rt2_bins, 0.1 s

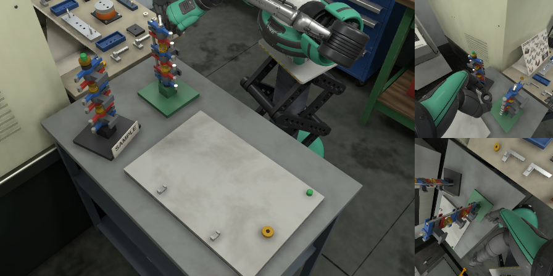R 404 -235 247, -2 99 -17, 40 -15 -90, 96, tips 15 -12 123, 21 106 124, 4 106 125, -13 107 122, -28 104 102. L 501 18 378, -6 -47 -88, -99 11 2, 14, tips 16 -26 124, 15 -67 126, 7 -44 66, -10 -42 59, -21 -41 54. Base. Camera 918 925 1079, -31 -55 -77, -86 50 -1

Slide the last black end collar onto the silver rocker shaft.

0 128 128 128 128 128 128 0 128 128 128 128 128 128 128 128 128 128 128 128 128 128 128 131 113 127 128 128 128 255 128 128 128 128 128 128 128 128 128 128 128 128 128 128 128 128 128 128
